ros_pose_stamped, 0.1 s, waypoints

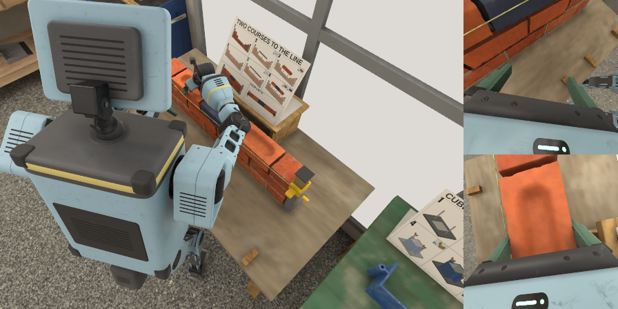R 649 20 201, 31 45 -84, 83 -56 0, 102. L 405 46 207, 5 -70 -71, -100 -7 0, 110. Base. Camera -268 -403 1191, 51 13 -85, 24 -97 0
right_pose: {position: {x: 0.6487, y: 0.0200, z: 0.2011}, orientation: {x: -0.847, y: -0.450, z: -0.251, w: 0.134}}
right_gripper: {position: 0.1024}
left_pose: {position: {x: 0.4054, y: 0.0458, z: 0.2065}, orientation: {x: 0.675, y: -0.632, z: 0.279, w: 0.261}}
left_gripper: {position: 0.1100}
base: {forward: 0.0000, left: 0.0000, turn_left: 0.000}

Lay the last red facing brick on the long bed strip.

right_pose: {position: {x: 0.6472, y: 0.0193, z: 0.1977}, orientation: {x: -0.845, y: -0.452, z: -0.251, w: 0.133}}
right_gripper: {position: 0.0890}
left_pose: {position: {x: 0.4051, y: 0.0460, z: 0.2076}, orientation: {x: 0.674, y: -0.632, z: 0.280, w: 0.260}}
base: {forward: 0.0004, left: 0.0002, turn_left: 0.001}
